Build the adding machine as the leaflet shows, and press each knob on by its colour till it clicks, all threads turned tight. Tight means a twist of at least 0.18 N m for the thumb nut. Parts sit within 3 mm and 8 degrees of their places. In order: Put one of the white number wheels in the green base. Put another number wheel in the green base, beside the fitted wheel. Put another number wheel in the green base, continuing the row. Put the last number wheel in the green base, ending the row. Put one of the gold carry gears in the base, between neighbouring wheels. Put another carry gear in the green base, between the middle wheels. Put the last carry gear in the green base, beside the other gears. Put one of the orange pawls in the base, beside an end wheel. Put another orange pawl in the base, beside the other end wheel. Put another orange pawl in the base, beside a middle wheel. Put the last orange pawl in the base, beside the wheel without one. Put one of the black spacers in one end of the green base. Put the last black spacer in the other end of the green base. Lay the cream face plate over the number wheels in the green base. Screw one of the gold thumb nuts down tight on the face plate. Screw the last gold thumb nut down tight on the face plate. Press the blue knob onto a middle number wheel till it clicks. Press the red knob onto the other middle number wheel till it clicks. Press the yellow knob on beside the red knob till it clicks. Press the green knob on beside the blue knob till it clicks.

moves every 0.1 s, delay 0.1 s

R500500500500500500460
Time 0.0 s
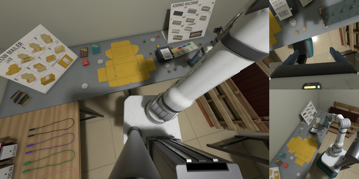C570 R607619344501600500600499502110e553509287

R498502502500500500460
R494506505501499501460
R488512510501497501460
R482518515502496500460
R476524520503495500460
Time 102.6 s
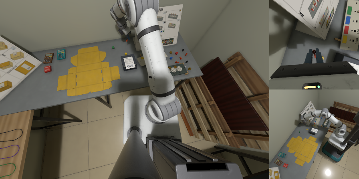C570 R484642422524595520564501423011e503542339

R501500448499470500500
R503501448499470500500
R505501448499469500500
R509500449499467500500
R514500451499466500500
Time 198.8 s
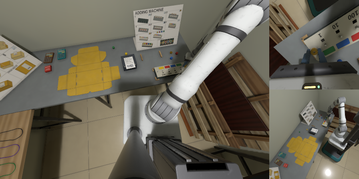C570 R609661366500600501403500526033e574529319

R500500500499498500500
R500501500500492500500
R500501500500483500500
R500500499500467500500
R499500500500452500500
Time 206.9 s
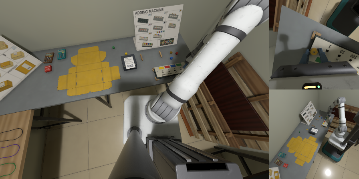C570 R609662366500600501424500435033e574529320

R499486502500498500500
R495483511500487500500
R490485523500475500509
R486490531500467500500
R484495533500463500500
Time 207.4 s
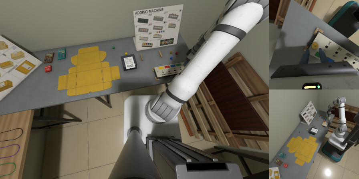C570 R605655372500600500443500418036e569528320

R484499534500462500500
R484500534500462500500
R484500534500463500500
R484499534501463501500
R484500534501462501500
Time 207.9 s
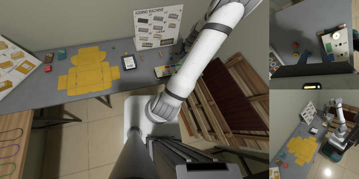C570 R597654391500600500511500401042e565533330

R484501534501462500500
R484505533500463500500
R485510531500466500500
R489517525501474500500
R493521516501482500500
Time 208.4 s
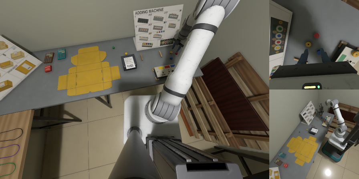C570 R589657407500600500567500426042e562540339

R496518508500491500500
R499512502500497500500
R500506500
hold
hold
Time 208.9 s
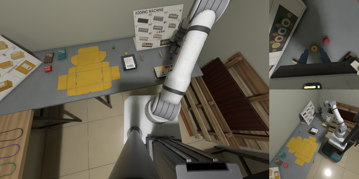C570 R587665412500600500579500439042e562546344

hold
hold
R501500500500502500493
R501502500500504500500
R501504501500506501500
R501506501500508501500
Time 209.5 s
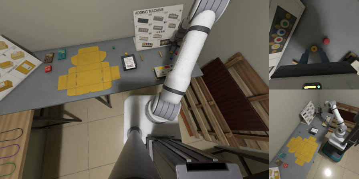C570 R587665412500600500577500437035e562547344

R501508500500508500500
R501509500500507500500
R500509500
R500508500
R500504500
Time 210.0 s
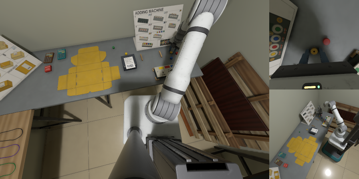C570 R587670412499600500569501428035e563550346

R500501500
R500500500500500500465
hold
hold
hold
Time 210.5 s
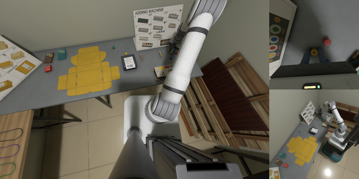C570 R587671412499600500569501428025e563550346

hold
hold
R500492500
R500483499
R499470497500497500500
R497462494500492500500
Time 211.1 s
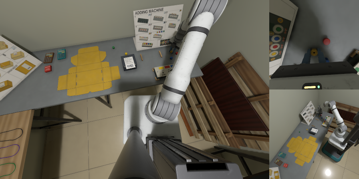C570 R587668412499600500569501428023e563548345

R491464487500480500500
R486473479500468500500
R484484476500463500500
R484493475500462500500
R484499476500462500500
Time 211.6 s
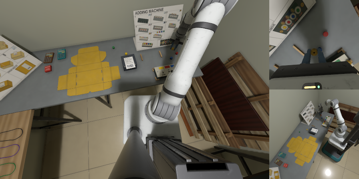C570 R582652404500600501593500463023e558535335

R484500475500462500500
R484500475500462500500
R484499475500462500500
R484499476500462500500
R483500476500462501500
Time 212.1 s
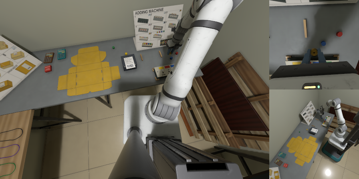C570 R573652391500600501594500534023e553527327

R483500475500462501500
R484500475500462500500
R484500476500462500500
R484500476500461500500
R484499475500461500500
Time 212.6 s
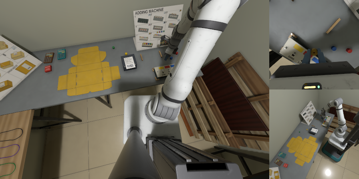C570 R564652377500600501548500588023e549521319

R484499475500462500500
R484500476500462500500
R484500476500462500500
R484500475500462501500
R484500475500462501500
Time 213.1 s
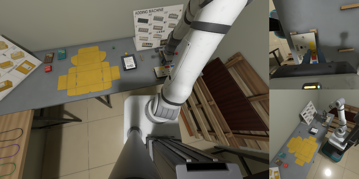C570 R555652364500600500477500597023e544516311

R485501477500464500500
R486503478500466500500
R487506481500470500500
R490508485500477500500
R494509491500486501500
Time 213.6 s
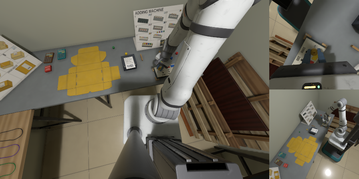C570 R547654351500600501420500559023e540513306

R498509496500494501500
R500506499
hold
hold
hold
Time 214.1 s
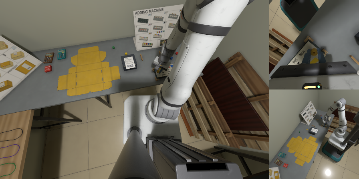C570 R546657349499600501415499552023e540514308

hold
R500500500
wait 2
R501501504499500499500
R502502507
R502503508
R502503506
R501504503
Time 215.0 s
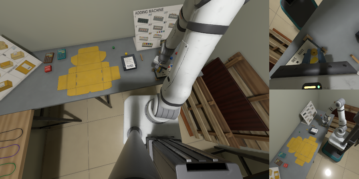C570 R546658352500600500415500552023e540515310

R501504501
R500504500
R500504500
hold
hold
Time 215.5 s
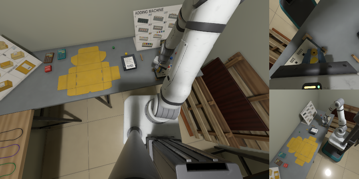C570 R547660353500600500415500552023e541517314

hold
R500502500
R500504500
R500503500
R500501500500500499500
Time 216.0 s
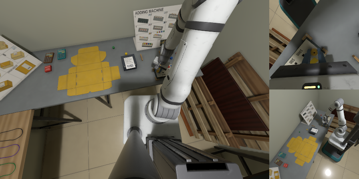C570 R547661353500600500415500552023e541517314

hold
hold
R500501500500521500500
R500501500500543500500
R500501500500552499500
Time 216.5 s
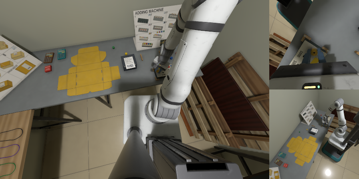C570 R547661353500600500428500569023e541517314

R500501500500553499500
R500501500500553499500
R500501500500552499500
R500501500500552499500
R500501499500553499500
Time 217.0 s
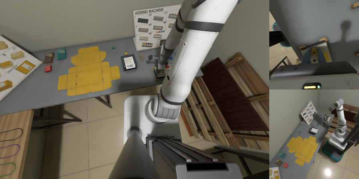C570 R546661353501600500517500599023e541517315

R500501499500553499500
R500501499500553500500
R500501499500553500500
R500501499500552499500
R500501499500552499500
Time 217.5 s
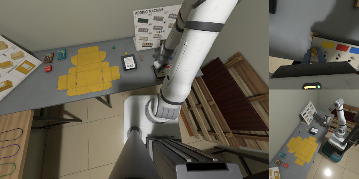C570 R547661353500600500595500532023e541517315

R500501499500553499500
R499501498500553499500
R499501498500553499500
R499500499500553500500
R499500499500553500500
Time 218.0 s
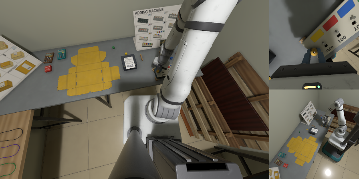C570 R547661353501600500584499446023e541517315

R499500499500552500500
R499500499500552499500
R499500499500553499500
R498500499500553500500
R498500500501553500500
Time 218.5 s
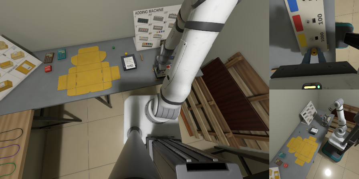C570 R547661353501600500502500400023e541517315

R498500500501552500500
R499500500500552500500
R499500500500553500500
R499500500501553499500
R499500500501549499500
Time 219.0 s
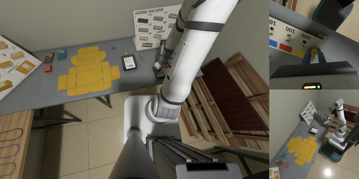C570 R547661353500600500418500442023e541517315

R499500501500531499500
hold
R499500501500502500500
hold
hold
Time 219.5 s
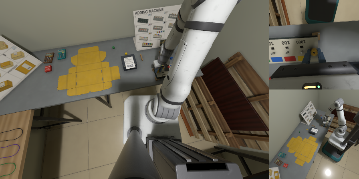C570 R547661353501600499403501476023e541518315

R499500501501500500510
R499500501501500500508
hold
hold
hold
hold
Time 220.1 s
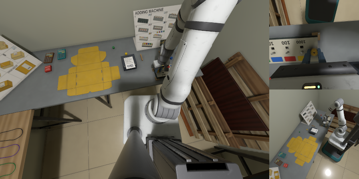C570 R547661353501600500403501476024e541517315

hold
hold
R500500499500499500500
R500500500500492500500
R501500500500483500500
R501500500499467500500
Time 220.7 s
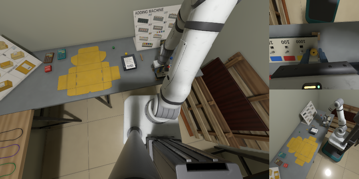C570 R546662353501600500404501471031e541517315

R500500500499453501500
R499499500500447501500
R500499499500446500500
R500500500500445500500
R500500500500445501500
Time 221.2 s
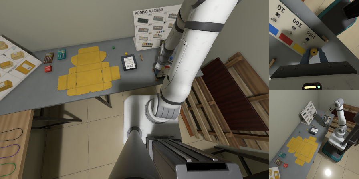C570 R546661353501600500457500410031e541517315

R500500500499446501500
R500500500499446500500
R500500500500445500500
R500500500500445501500
R500500500500446501500
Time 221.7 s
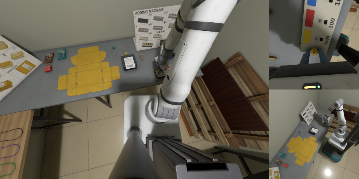C570 R546662353501600500555499417031e541517315

R500500500500446500500
R500500500499445500500
R500499500499445500500
R501500500500445501500
R500500499500446501500
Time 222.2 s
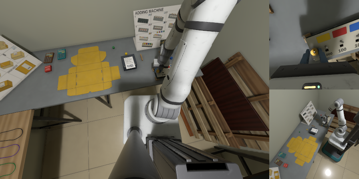C570 R546661353501600500600499505031e541518315

R500500500500446500500
R500500500500445500500
R500500500500445500500
R500499500500446500500
R500499500500446500500
